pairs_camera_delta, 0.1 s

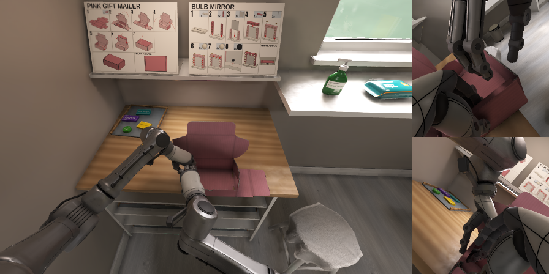R -75 182 704, -11 31 95, -21 -94 28, 43, tips 14 21 134, 25 81 135, 6 80 136, -11 81 131. L -95 163 801, 0 71 70, -100 -7 7, 6, tips 18 -44 133, 25 -67 135, 7 -66 134, -11 -65 131. Base. Head 2 45. Camera 1491, 0 -71 -71

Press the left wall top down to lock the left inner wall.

R: position x=-15 y=+6 z=+13 rotation rx=+0.0 ry=-0.3 rz=+0.0 thumb thumb_x=+0 thumb_y=+0 thumb_z=+0 index index_x=+0 index_y=+0 index_z=+0 middle middle_x=+0 middle_y=+0 middle_z=+0 ring ring_x=+0 ring_y=+0 ring_z=+0 | L: position x=+0 y=+0 z=+0 grip=-6 thumb thumb_x=-4 thumb_y=-5 thumb_z=-2 index index_x=-1 index_y=+2 index_z=+0 middle middle_x=+0 middle_y=+1 middle_z=+0 ring ring_x=+0 ring_y=+0 ring_z=+0 | base forward=+0 left=+0 turn_left=+0.0
